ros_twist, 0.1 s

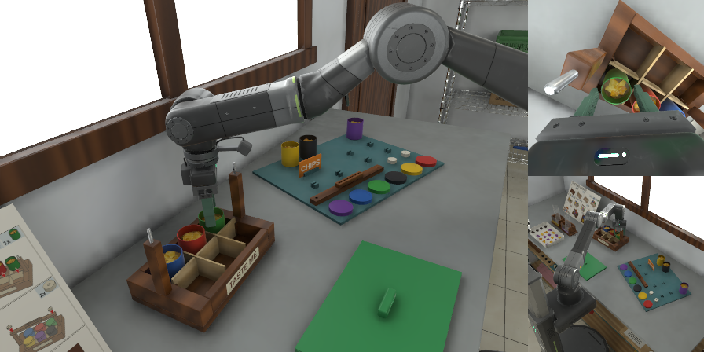R 767 288 93, 0 0 -100, -64 77 0, 65. Base. Camera 299 759 526, 50 -73 -48, -84 -54 -5

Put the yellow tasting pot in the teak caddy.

twist: {linear: {x: 0.008, y: -0.043, z: 0.241}, angular: {x: 0.00, y: 0.00, z: 0.00}}
gripper: {position: 0.065}
cmd_vel: {linear: {x: 0.000, y: 0.000}, angular: {z: 0.00}}
